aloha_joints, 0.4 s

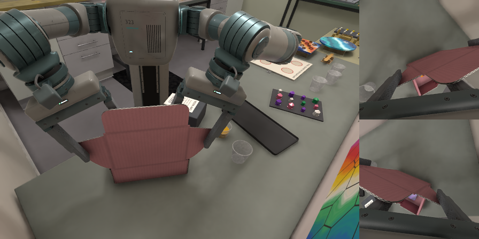R joints 101 20 -83 66 108 -89 31, 727 -54 174, 0 34 -94, 30 -90 -33, 105. L joints 96 32 -75 80 -78 91 -133, 705 136 172, 7 -34 -94, -8 -94 33, 105. Torso joints 559. Base. Camera 1047 75 550, -73 8 -68, 7 100 5
[1.684, 0.558, -1.306, 1.388, -1.365, 1.592, -2.330, 0.82, 1.760, 0.355, -1.447, 1.149, 1.893, -1.554, 0.543, 0.82, 0.559, 0.000, 0.000, 0.000]

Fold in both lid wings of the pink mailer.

[1.691, 0.566, -1.320, 1.439, -1.357, 1.577, -2.030, 0.75, 1.772, 0.372, -1.474, 1.210, 1.917, -1.528, 0.838, 0.75, 0.559, 0.000, 0.000, 0.000]
